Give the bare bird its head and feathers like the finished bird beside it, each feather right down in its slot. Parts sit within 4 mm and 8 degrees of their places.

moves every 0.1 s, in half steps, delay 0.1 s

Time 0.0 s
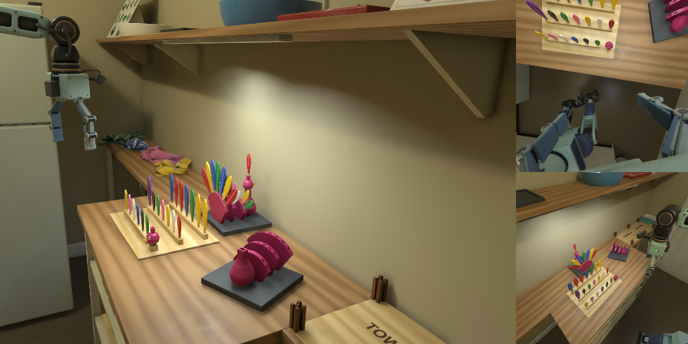C516 R383560508500600500580500440138e306486465

hold
B502498497
B505493490
B511487480
B516480470
B520475462
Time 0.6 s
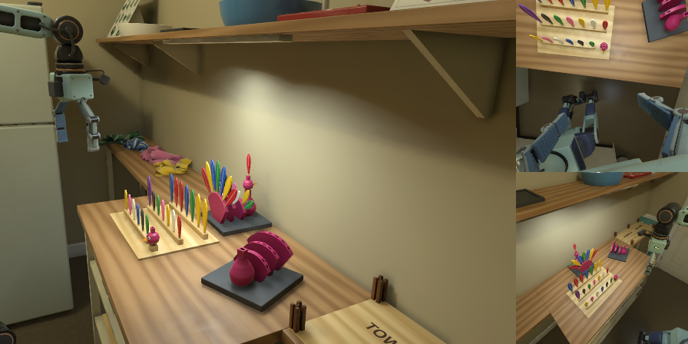C516 R390560502501600500577499436138e311485463

B523470455
B525467450
B527464446
B528464446
B527465447
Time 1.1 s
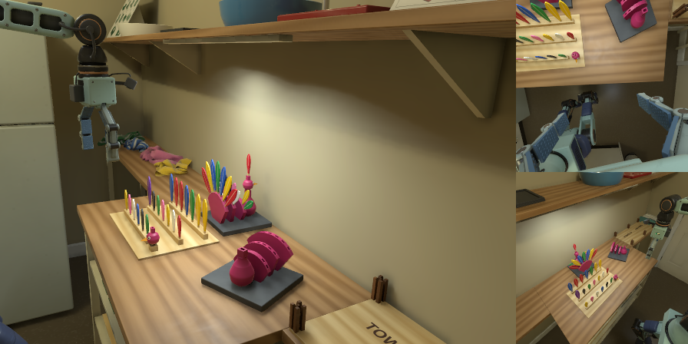C516 R410560482501600500565500424138e324486458

B526467449
B523470455
B520474461
B515480469
B511487478
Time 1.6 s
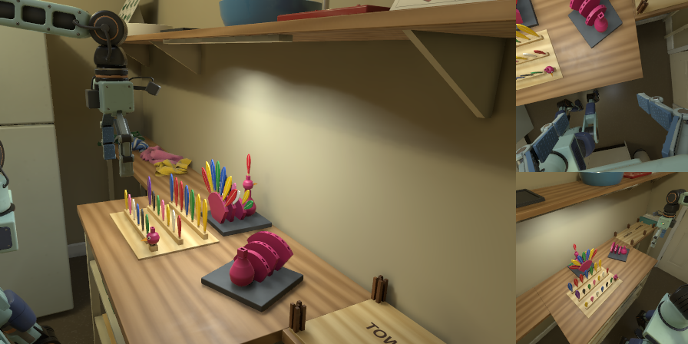C516 R427560459500600500551500414138e339486449

B506493488
hold
hold
hold
hold
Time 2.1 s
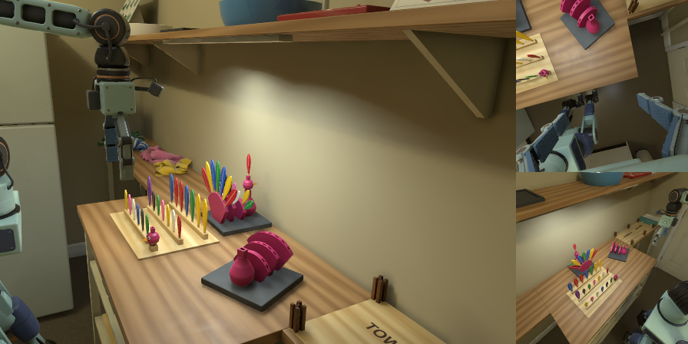C516 R429560455500600500548500412138e342486447

hold
hold
R500498500
R500490500e500490500
R500474500e500474500
R500460500e500462500
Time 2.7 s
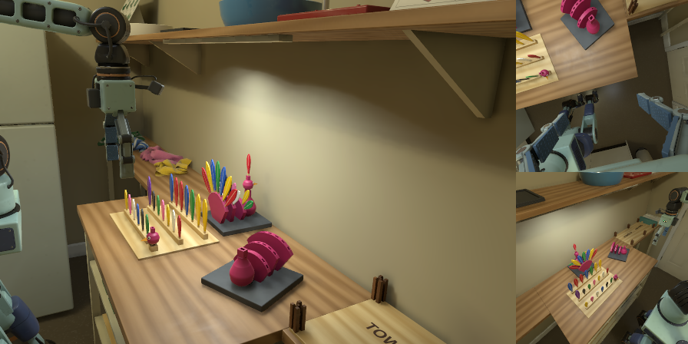C516 R429558455500600500548500412138e341485447

R500456500e500458500
R500462500e500458500
R500474500e501468498
hold
hold
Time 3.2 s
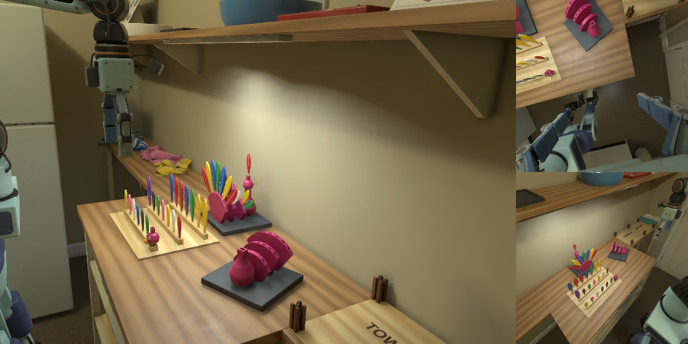C516 R429549455500600500548500412138e342474447

hold
hold
hold
R514512507500500500460
R532526514500500500460
R554544523500496500460
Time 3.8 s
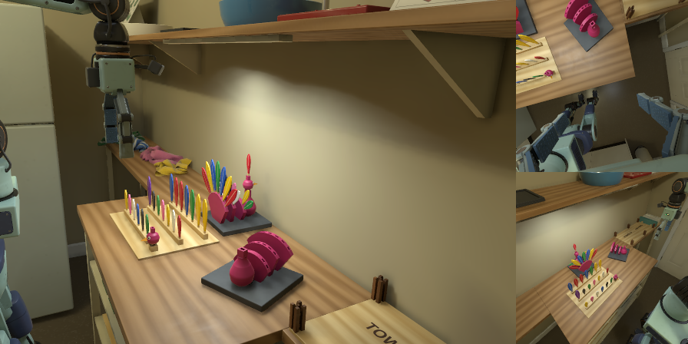C516 R430550455500600500548500412138e343475447

R570554529500492500460
R576562533500490500468
R576562533501486498500
R576560533499484497500
R576560533499484497500
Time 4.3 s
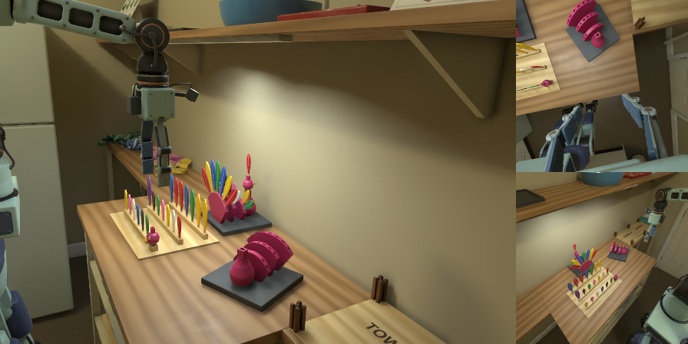C516 R448564463499600500555501416088e364484442

R576562533499482497500
R577564531501482498500
R577564531501482498500
R575562532499482497500
R575564532499482497500
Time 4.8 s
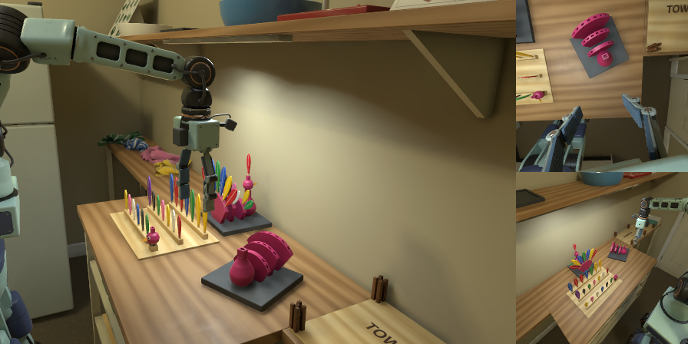C516 R469581471499600500567501426088e387499443

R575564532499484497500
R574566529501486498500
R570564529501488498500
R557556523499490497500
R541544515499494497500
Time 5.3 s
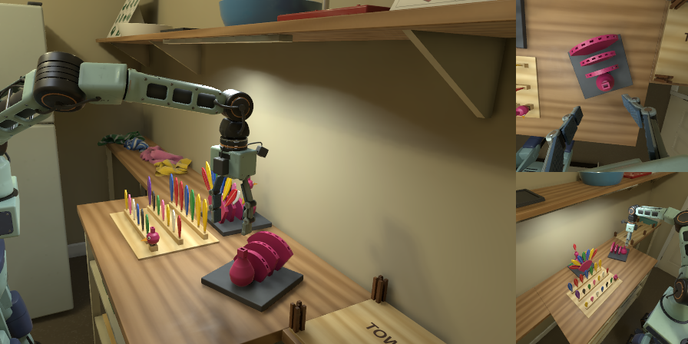C516 R490601480498600500578501437088e409521455

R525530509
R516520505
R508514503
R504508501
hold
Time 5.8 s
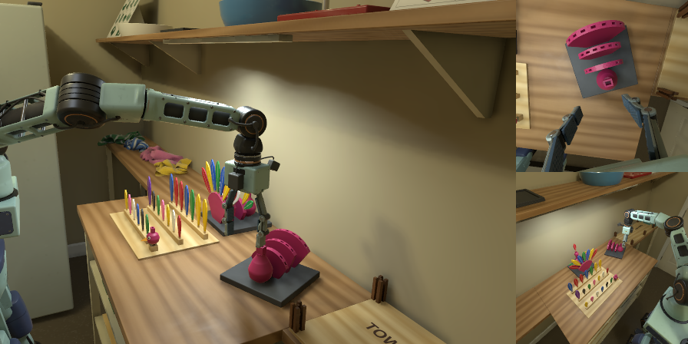C516 R495607482499600500579501439088e412526458

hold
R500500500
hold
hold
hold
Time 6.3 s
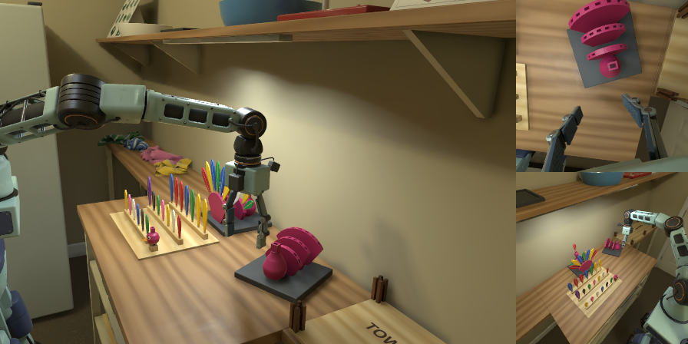C516 R495608482500600500579500439088e412526458

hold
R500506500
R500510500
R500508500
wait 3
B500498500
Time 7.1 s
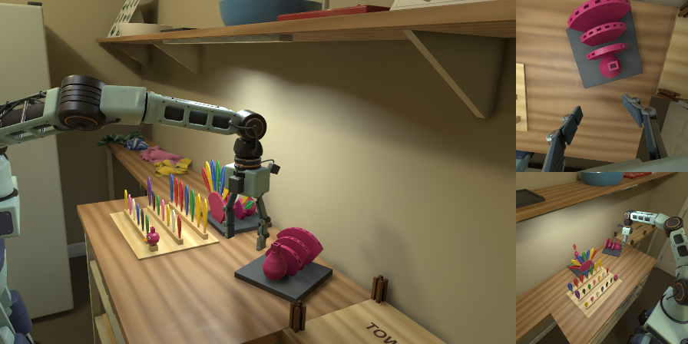C516 R495609482500600500579500439088e412527458

B500495500
B500492500
B500488500
B500484500
B500480500
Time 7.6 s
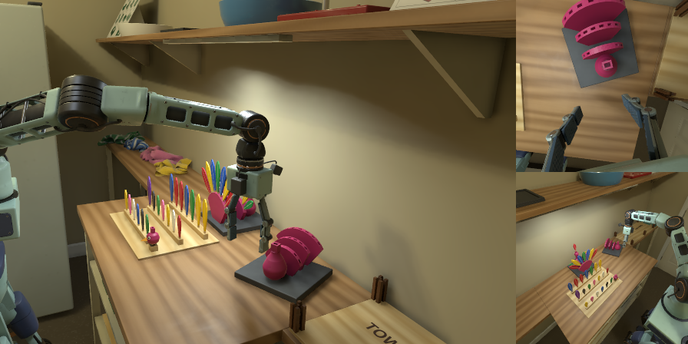C516 R497609479500600500579500439088e414527455

B500478500
B501475500
B501473500
B500470500
B500468500
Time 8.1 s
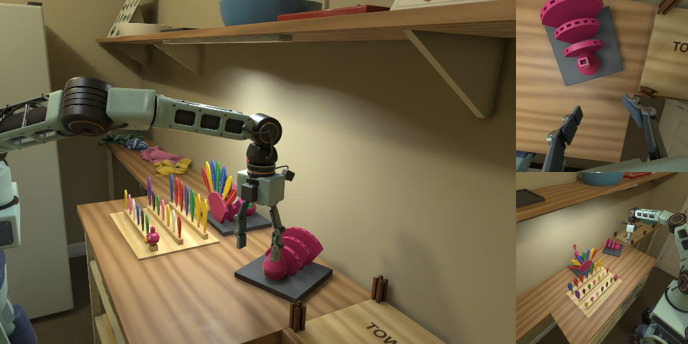C516 R504609467500600500579500439088e420527444

B501466500
B501465500
R500502500 B500463500
B500462499
B501461499
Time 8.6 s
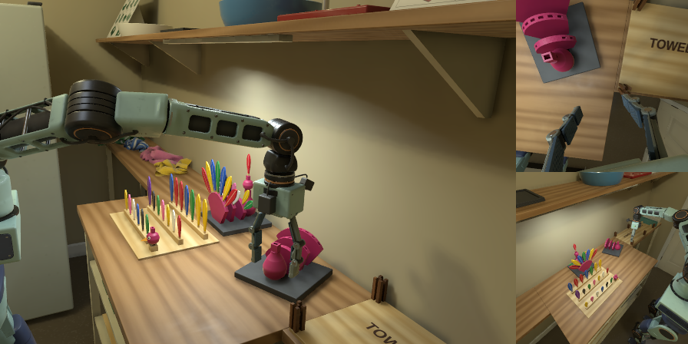C516 R513609450500600500579500439088e429527428

B501462500
B501462500
B500462500
B500462500
B500463500
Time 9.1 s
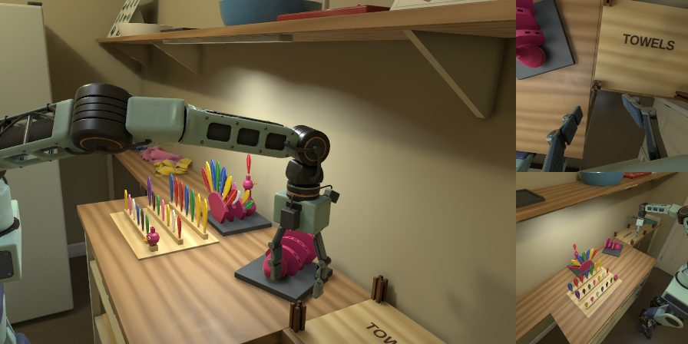C516 R525609430500600500579500439088e442527406

B501465500
B501466500
B501469500
B500471500
B500474500
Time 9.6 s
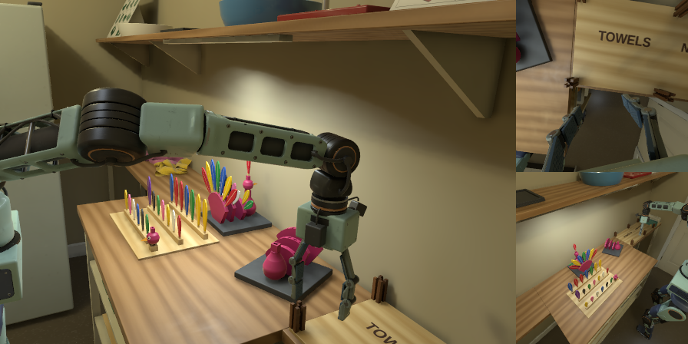C516 R533609416500600500579500439088e449527393

B500476500
B501479499
B500483499
B500486500
B500489501
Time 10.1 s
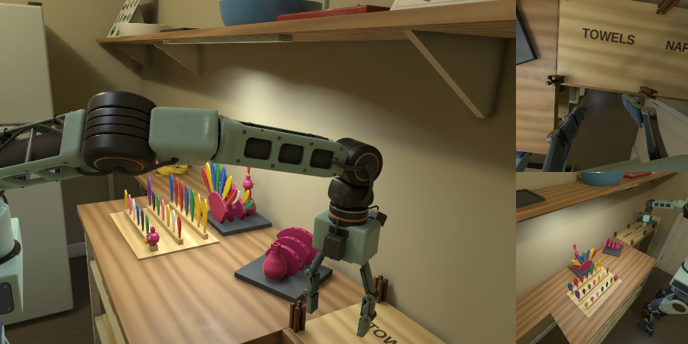C516 R539609406500600500579500438088e455527382

B500493500
B500497500
hold
hold
hold
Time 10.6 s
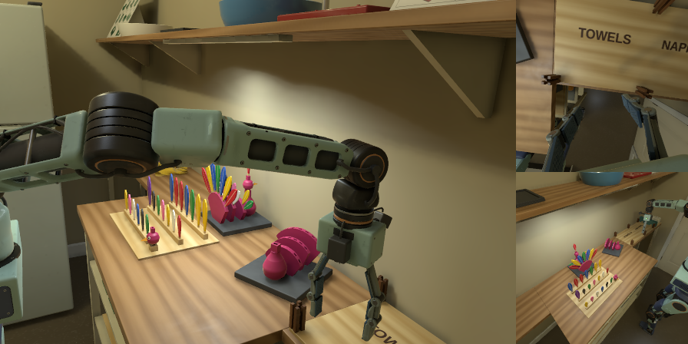C516 R540609404500600500579500439088e457527380

R498500503
R493498522
R487496546
R479494577
R471492596
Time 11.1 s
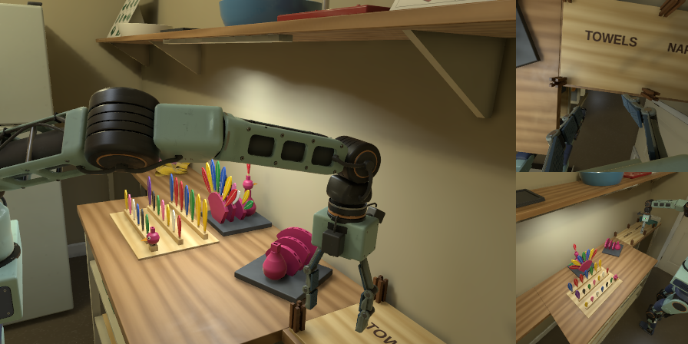C516 R538609411500600500579500439088e457525381

R468490608
R467490610
R469492606
R468492608
R468492608
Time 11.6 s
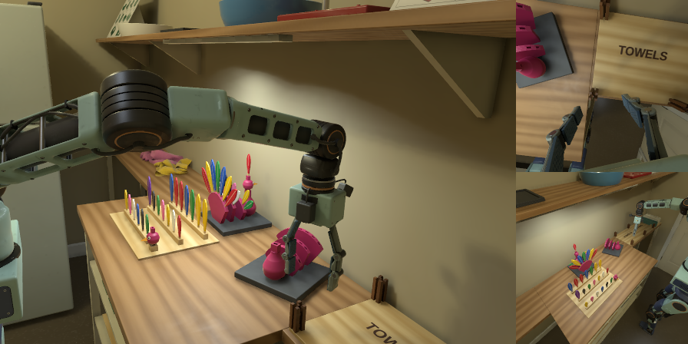C516 R530607440500600500579500439088e458520391

R467492610
R466494607
R467494605
R469496606
R469500606
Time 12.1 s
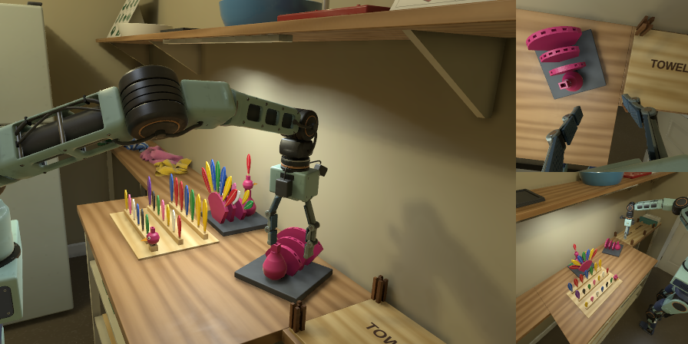C516 R522605469500600500579500439088e460519406

R471504591e501506565
R477508576e498506558
R486508551e499508538
R492510531
R496510514
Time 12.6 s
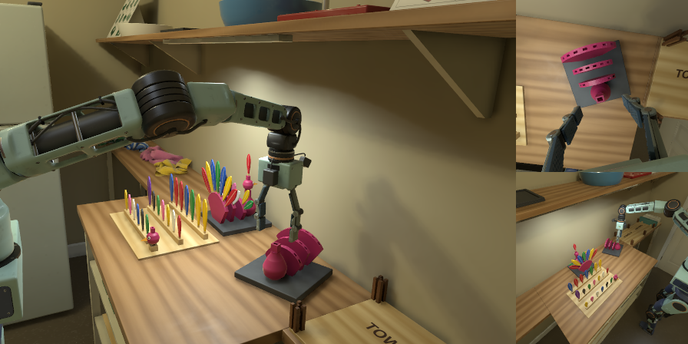C516 R516606490500600500579500439088e461522423

R498508506
hold
hold
hold
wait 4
R504532505
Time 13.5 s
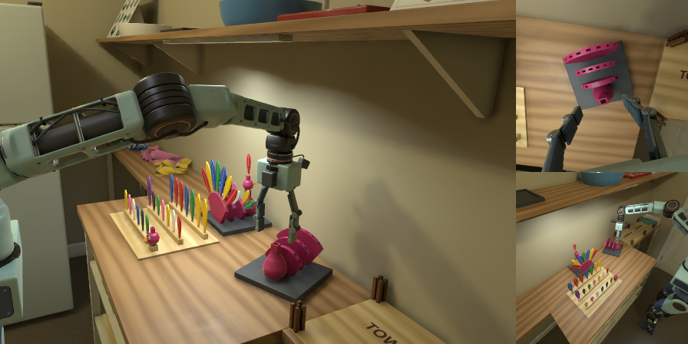C516 R515607491500600501579500439088e461523424

R511564509
R515588514
R515588514
R511574509
R507554507
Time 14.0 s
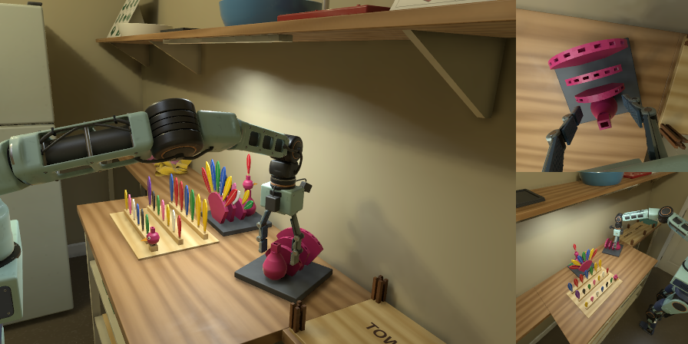C516 R518626494499600500579501439088e463533428

R507530504
R502516504498498499500
hold
R500502500
hold
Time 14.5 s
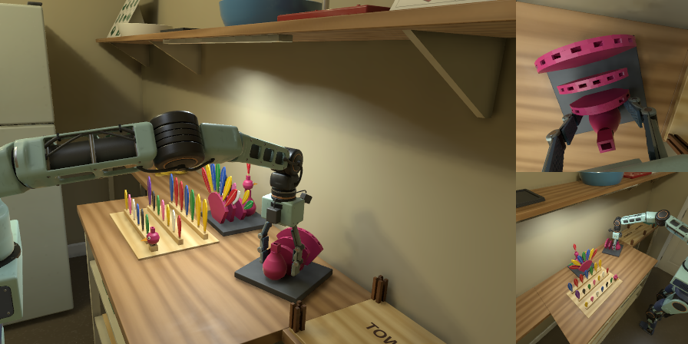C516 R519632495500600499580500439088e464539431

R501500498500500500460
R500500500500500500460
R500498500500500500460
R500500500500500500460
R500500500500500500460
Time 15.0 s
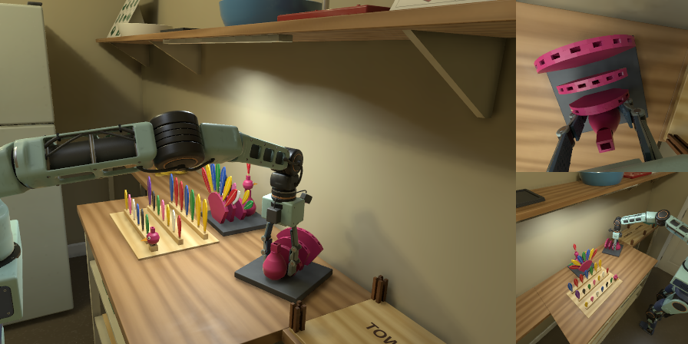C516 R519632495500600499580500439061e464539431

R503500499500500500490
R501500498500502500490
R495500497500502500490
R487500491500504500500
R472500484500508500500
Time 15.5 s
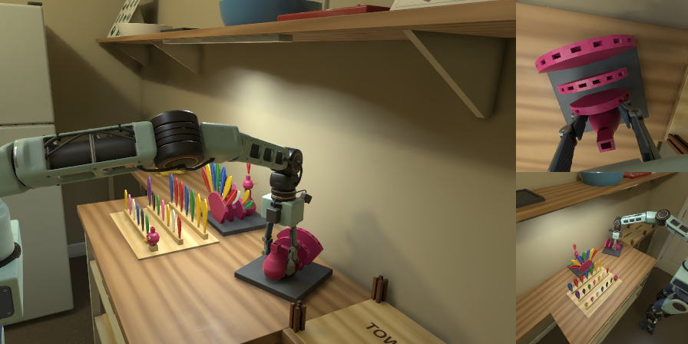C516 R519632495500600500579500439060e464539431

R458500477499510502500
R445498471498510503500
R444496473498510506500
R454496479498506503500
R465494487498504503500
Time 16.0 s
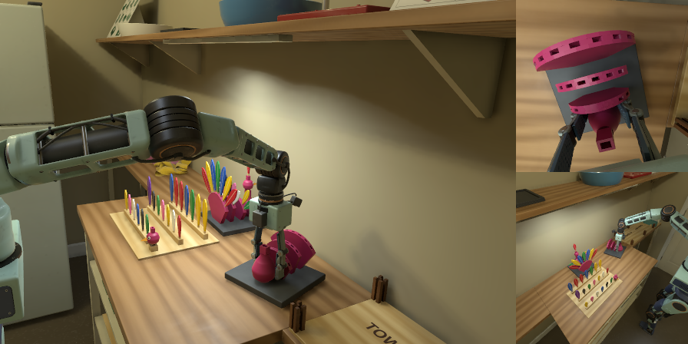C516 R511633490501600501574499432062e464532422

hold
R483492496
hold
hold
hold
